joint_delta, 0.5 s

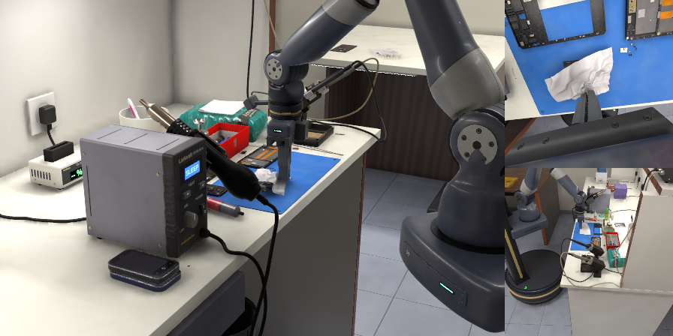R joints 59 38 95 0 47 -24, 279 -366 798, 0 0 -100, -58 -81 0, 2. Torso joints 413. Camera 761 891 1314, -29 -89 -35, -95 31 0

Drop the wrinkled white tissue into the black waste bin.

R504432503500566497503
